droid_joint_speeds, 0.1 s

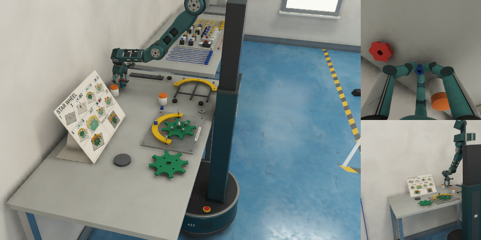R joints 5 31 51 -40 -71 -101, 557 -108 27, 0 0 -100, -28 96 0, 13, tips 0 -18 152, 10 6 152, -13 8 152. Torso joints 820. Base. Camera -228 1664 1053, 18 -81 -56, -97 -23 2

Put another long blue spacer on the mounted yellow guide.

[-0.01, -0.20, 0.76, 0.09, -0.41, -0.38, 1.00, 0.000, 0.000, 0.000, 0.000, 0.000, 0.000, 0.000, 0.000, 0.000, 0.000, 0.000, 0.000, 0.00]
